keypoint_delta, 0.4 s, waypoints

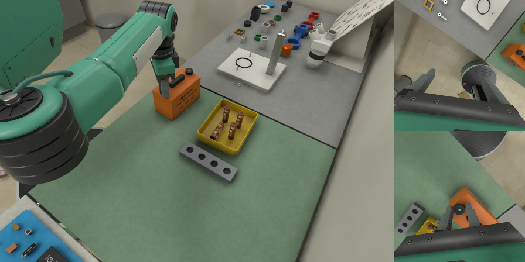R -84 474 538, -1 100 0, -31 0 95, 30. L -30 278 921, 0 100 0, -19 0 -98, 110. Camera 582, 2 78 63, 100 -3 0

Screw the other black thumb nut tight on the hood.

R500500501518499517483499480 L500500500
